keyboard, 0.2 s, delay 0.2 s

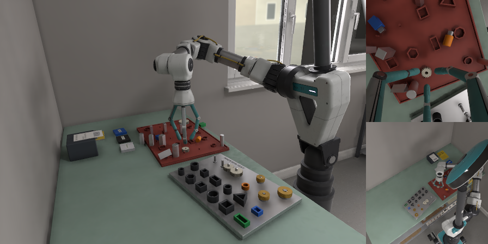R -11 400 901, 0 100 0, 86 0 -52, 39, tips 0 -26 200, 23 13 199, -22 13 200. Base. Camera 1301, -2 34 94, 100 5 0

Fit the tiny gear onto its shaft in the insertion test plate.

> f13 s1 q5
